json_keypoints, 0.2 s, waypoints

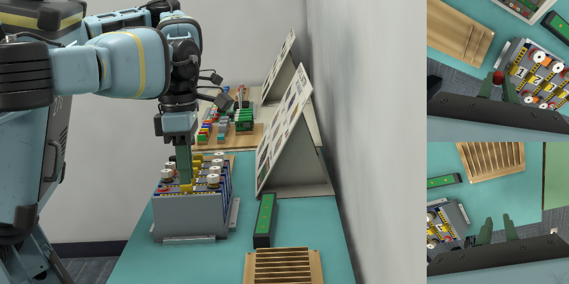R 376 -330 207, 0 -2 -100, -10 -99 2, 24. L 368 127 159, 0 0 -100, 14 -99 0, 22. Base. Camera 440 -1474 572, -1 97 -26, 100 -1 -9
{"right": {"points": [375.4, -328.0, 327.2, 377.9, -308.2, 206.9, 373.4, -352.2, 207.7]}, "left": {"points": [368.0, 126.7, 279.0, 371.0, 105.9, 159.0, 364.9, 147.6, 159.0]}, "base": [0.0, 0.0, 0.000]}

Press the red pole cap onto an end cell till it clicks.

{"right": {"points": [375.2, -329.0, 327.9, 377.8, -307.7, 207.8, 373.2, -351.7, 208.0]}, "left": {"points": [342.4, 27.2, 285.3, 344.5, 10.8, 165.3, 339.9, 42.7, 165.2]}, "base": [-0.6, -0.2, 0.000]}
